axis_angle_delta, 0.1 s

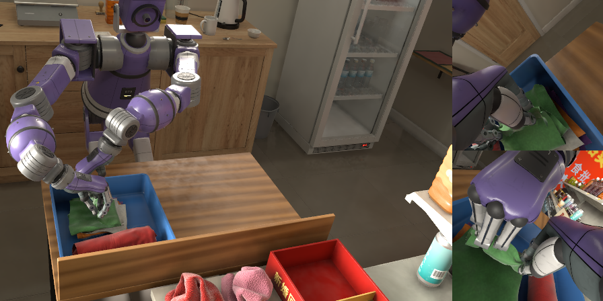R 637 -214 86, 9 23 -97, 1 97 23, 0, tips 15 36 126, 22 51 126, 4 51 127, -13 47 121. L 551 -211 85, 10 16 -98, 1 99 16, 0, tips 13 -36 125, 20 -49 125, 4 -50 126, -12 -47 122. Base. Camera 1634 -404 927, -75 41 -52, 39 91 16

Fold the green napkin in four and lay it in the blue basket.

right position: -0.1 -0.7 -0.8; rotation: 1.00 0.00 -0.06 0.9; thumb: 0.2 2.2 -0.8; index: -0.1 -0.9 -0.4; middle: 0.0 -0.7 -0.4; ring: 0.0 0.0 0.0
left position: 0.0 -0.7 -0.8; rotation: 0.99 -0.14 0.00 1.1; thumb: 0.4 -1.9 -0.6; index: -0.1 1.1 -0.4; middle: 0.1 0.5 -0.3; ring: 0.0 0.0 0.0
base: 0.0 0.0 0.0
